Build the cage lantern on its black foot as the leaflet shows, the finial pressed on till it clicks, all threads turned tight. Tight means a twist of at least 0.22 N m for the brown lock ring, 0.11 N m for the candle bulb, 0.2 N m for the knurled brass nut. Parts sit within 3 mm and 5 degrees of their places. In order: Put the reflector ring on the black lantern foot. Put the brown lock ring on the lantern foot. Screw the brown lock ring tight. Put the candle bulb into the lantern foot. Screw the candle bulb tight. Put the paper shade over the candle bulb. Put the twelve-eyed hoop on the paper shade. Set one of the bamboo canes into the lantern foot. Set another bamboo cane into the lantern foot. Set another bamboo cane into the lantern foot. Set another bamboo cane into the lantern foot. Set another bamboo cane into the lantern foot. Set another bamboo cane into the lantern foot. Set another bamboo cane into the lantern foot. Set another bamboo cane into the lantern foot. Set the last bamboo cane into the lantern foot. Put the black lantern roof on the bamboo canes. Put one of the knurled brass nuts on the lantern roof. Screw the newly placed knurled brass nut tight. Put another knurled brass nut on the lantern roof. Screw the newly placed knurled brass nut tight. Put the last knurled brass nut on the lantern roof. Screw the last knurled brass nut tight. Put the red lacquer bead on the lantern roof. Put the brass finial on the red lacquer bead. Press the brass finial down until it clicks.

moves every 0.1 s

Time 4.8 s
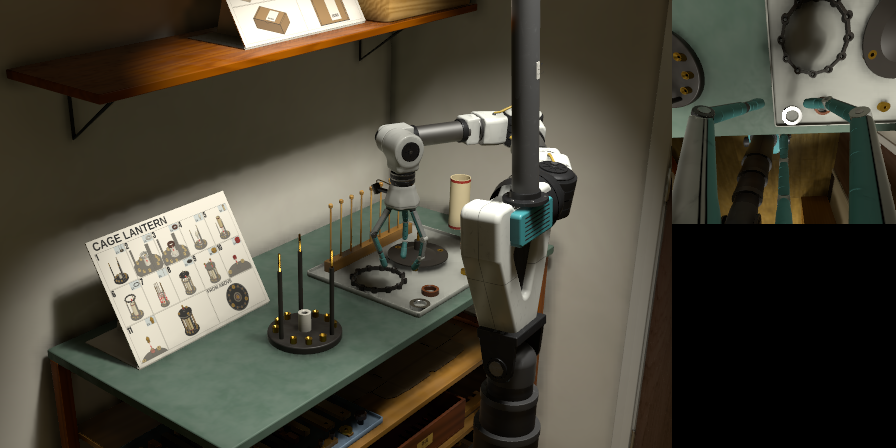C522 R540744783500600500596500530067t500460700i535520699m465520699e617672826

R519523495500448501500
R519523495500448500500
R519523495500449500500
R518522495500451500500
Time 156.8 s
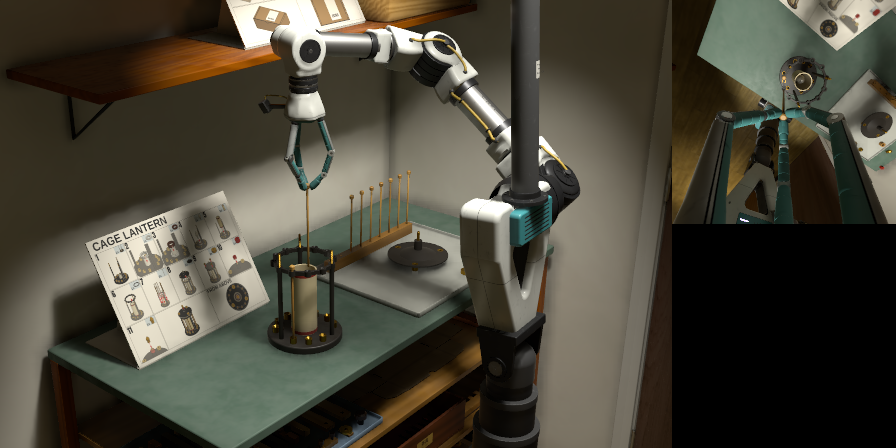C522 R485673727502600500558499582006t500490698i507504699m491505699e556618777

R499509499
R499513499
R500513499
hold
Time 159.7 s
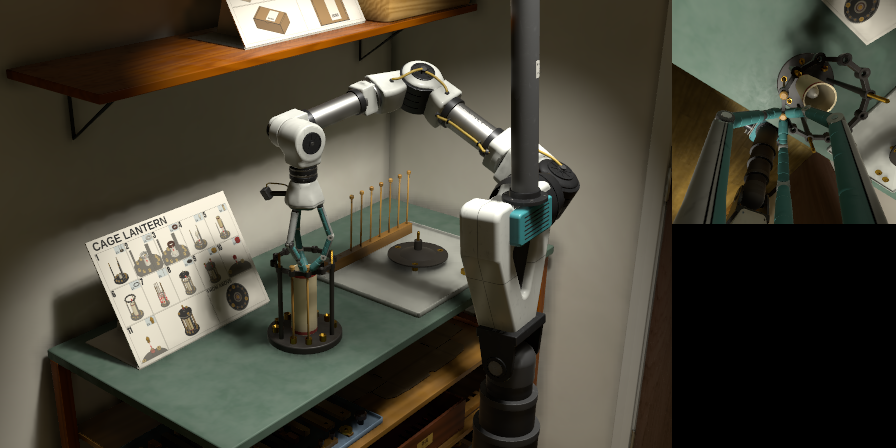C522 R484721727502600500557499582006t500489698i507504699m491504699e548636786

R500498499t500501500i500500501m500500501
Rt500499500i501501500m499501500
Rt500499499i501501499m499501499
Rt500498499i501501499m499501499
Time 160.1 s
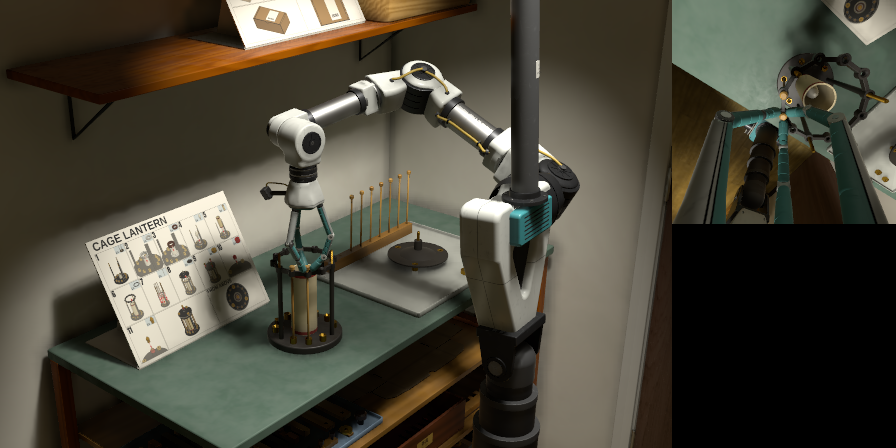C522 R484721727502600499557499582010t500487699i509505699m489505699e548636786

R501497499t500497500i502501500m498501500
R501488499t500495500i506503500m496503500
R502479503t500496501i506503500
R504475517m497502500e514491509
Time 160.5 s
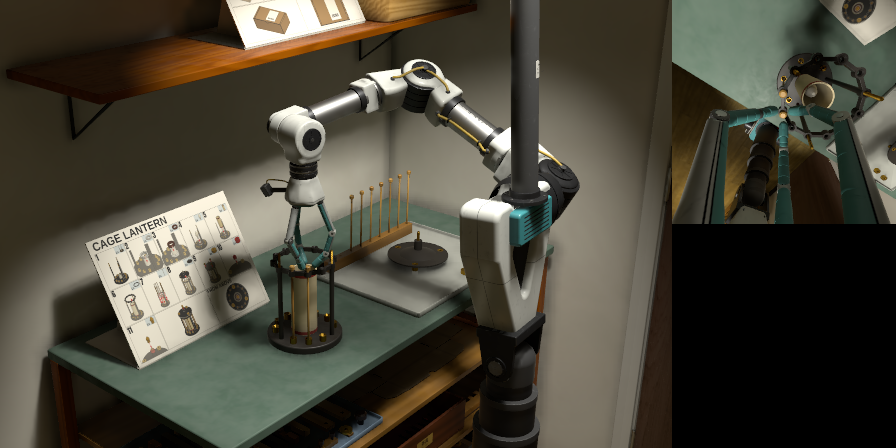C522 R485718727502600500557499582020t500482699i514508699m485508699e549635786

R508477534e524492520
R512484555e534497532
R515490569500499500500
R517494576
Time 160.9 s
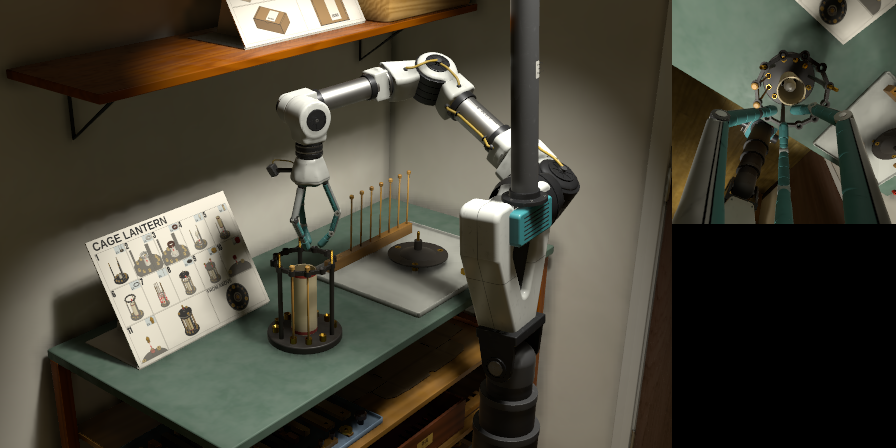C522 R487712739502600499557499582023t500482699i516509699m484509699e559633795

R519496579501498500500
R519496580e545511536
R518496580501498500500e544511532
R518497580e543511528
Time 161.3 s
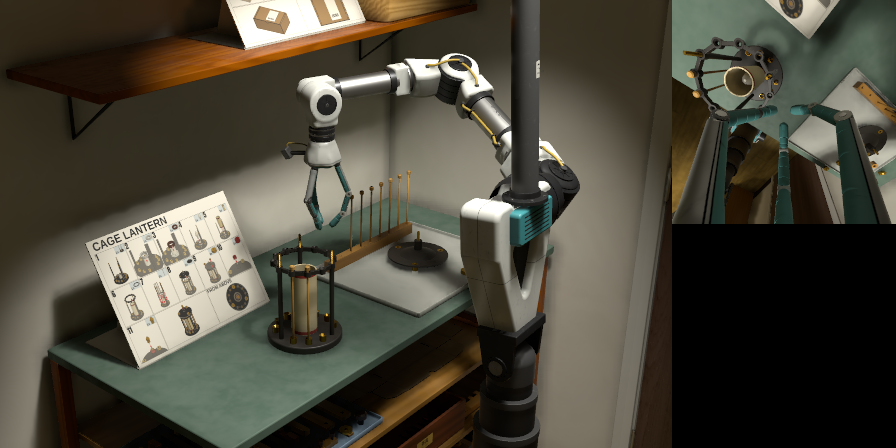C522 R494711769501600499555500583023t500482699i516509699m484509699e574637807

R517498580e540513525
R518501580501499500500e537514522
R517501580e533515519
R518503580501498501500e532515517
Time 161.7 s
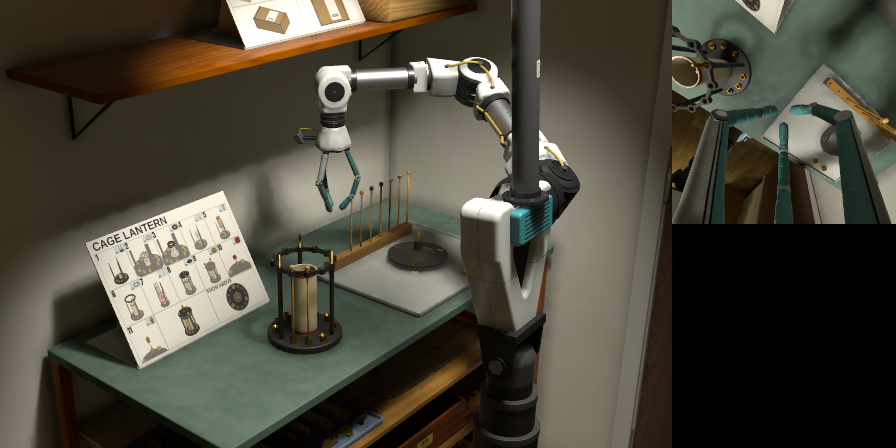C522 R499711793501600499554500584023t500482699i516509699m484509699e587641814

R518505579e528514514
R517506580
R517507579501499500500
R516509576501499500500
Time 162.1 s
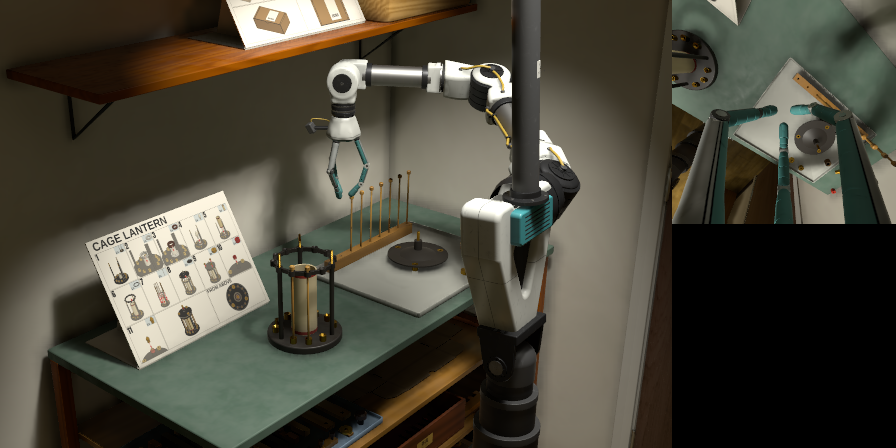C522 R506713823500600499553501585023t500482699i516509699m484509699e595645819

R515511571501498500500
R512516555
R508522538
R504525519
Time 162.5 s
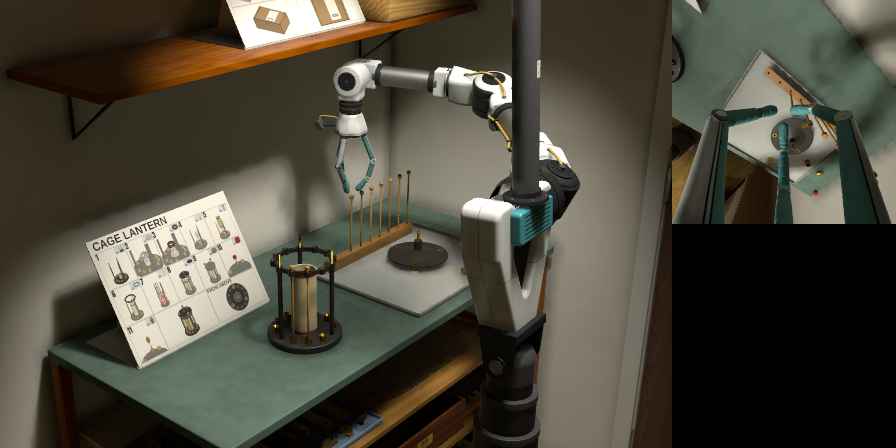C522 R511719843500600499552501586023t500482699i516509699m484509699e597651821

R502523507
R501515501
hold
hold
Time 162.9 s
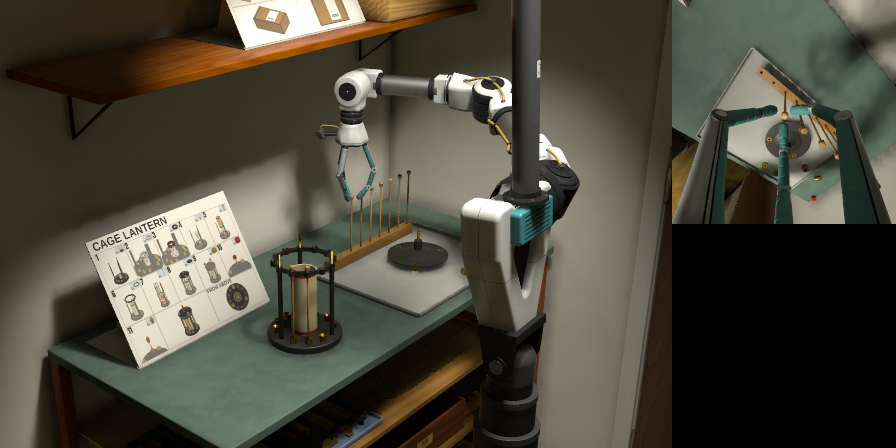C522 R511725846500600500552500586023t500482699i516509699m484509699e597654822

hold
hold
Rt500505500i496498500m504498500
hold
Rt500505500i496498500
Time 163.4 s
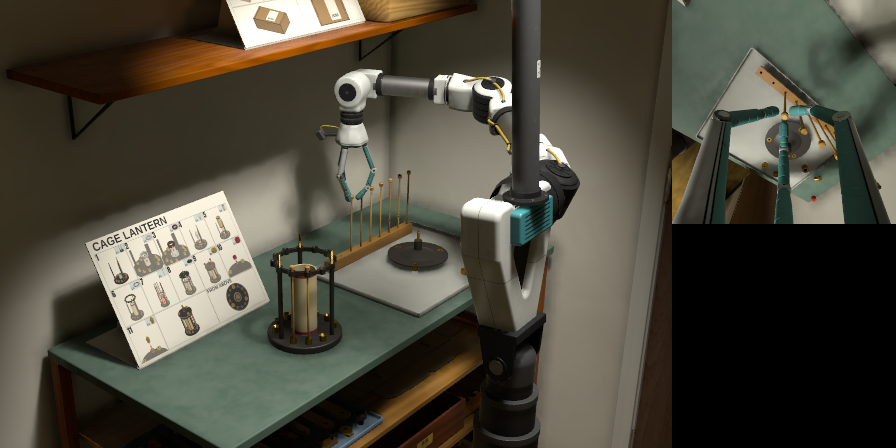C522 R511725846500600500552500586016t500486699i513507699m487507699e597654822

Rt500505500i496498500m504498500
Ri496498500
Rt500505500i496498500m503498500
Rt500502499i497498499m503499499
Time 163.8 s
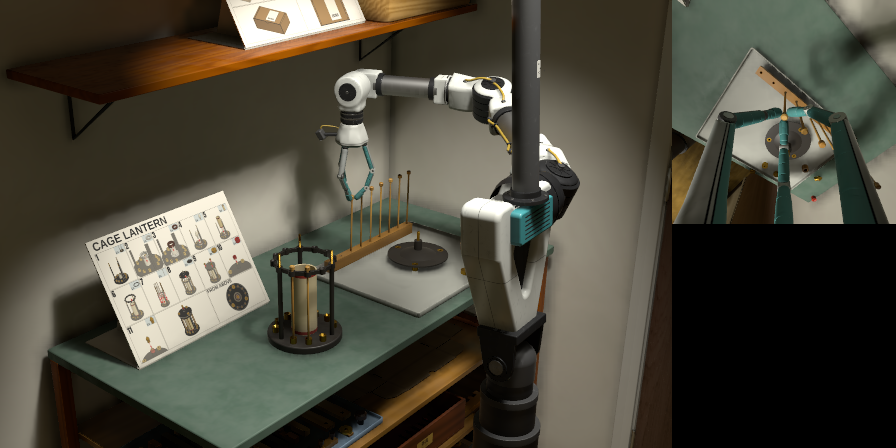C522 R511725846500600500552500586009t500490700i510506700m489506700e597654822

Rt500507497i491494496m509495496
Rt500511495i485491493m516491493
Rt500513495i483490493m517490493
Ri484491493
hold
R500493498t500511496
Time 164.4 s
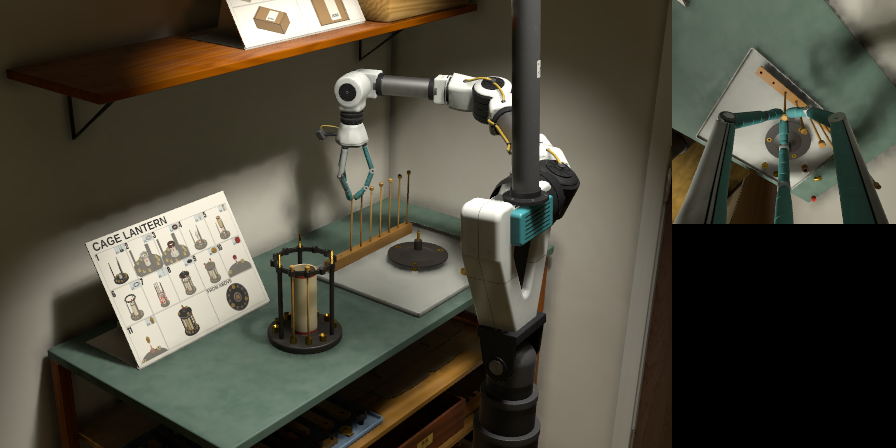C522 R511725846500600500552500586006t500492699i509505699m491505699e597654822

R500483498
R500469496
R501458491e501482494
R503459478
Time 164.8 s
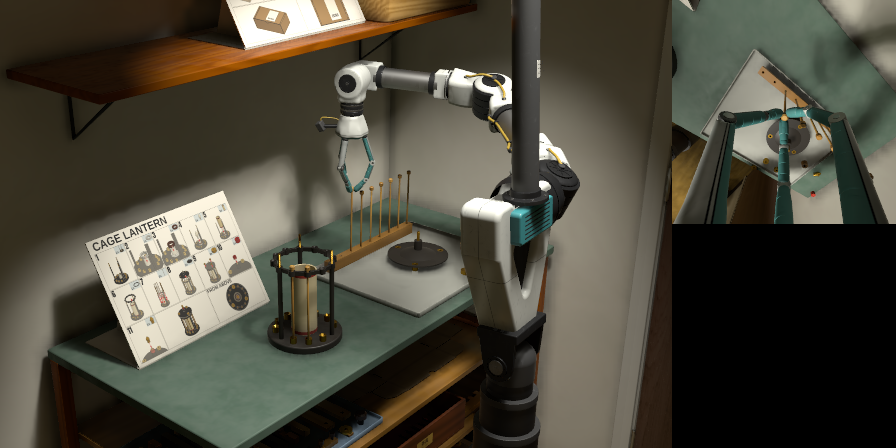C522 R511718845500600500552500586006t500492699i509505699m491505699e597650821

R505469460
R507483443
R508492432
R508495427
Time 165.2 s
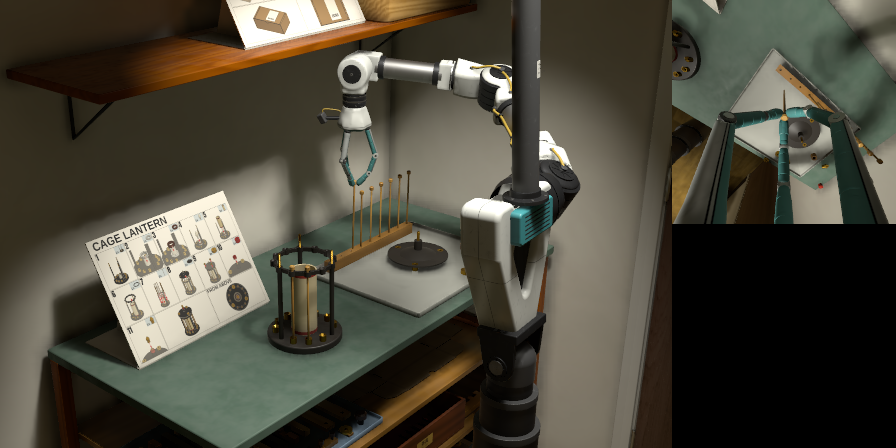C522 R513710830500600500552500586006t500492699i509505699m491505699e601645820

R508495424
R507493424500500499500e501489496
R505490424e496486494
R503485425e489483491
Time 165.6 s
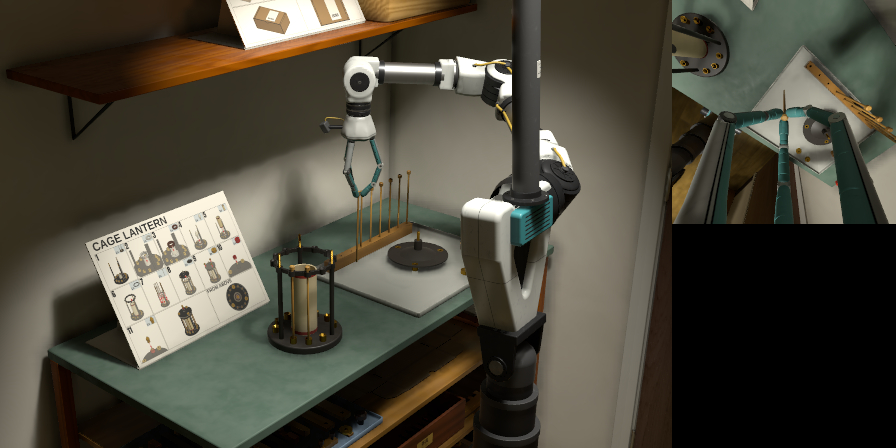C522 R514708806500600501552499586006t500492699i509505699m491505699e602641818

R500480426e484482489
R497474428e480480486
R494468431e477477483
R491463434499499499500e473475479
